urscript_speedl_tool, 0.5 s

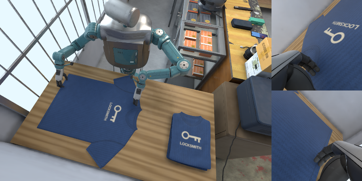R -552 1017 632, 0 100 0, -24 0 -97, 54, tips 15 12 124, 21 81 125, 4 81 126. L 46 1017 485, 0 100 0, 24 0 97, 54, tips 15 -12 124, 21 -81 126, 4 -81 125. Base. Camera 1045, 4 87 49, 100 -4 0

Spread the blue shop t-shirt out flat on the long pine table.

speedl(in_tool([0.001, -0.001, 0.021, 0.00, 0.00, 0.00]), a=5) # right
rq_move(112) # right
set_thumb([0.000, 0.000, 0.000]) # right
set_index([0.000, 0.000, 0.000]) # right
set_middle([0.000, 0.000, 0.000]) # right
speedl(in_tool([0.004, 0.003, 0.021, 0.00, 0.00, 0.00]), a=5) # left
rq_move(112) # left
set_thumb([0.000, 0.000, 0.000]) # left
set_index([0.000, 0.000, 0.000]) # left
set_middle([0.000, 0.000, 0.000]) # left
set_base([0.000, 0.000, 0.000])
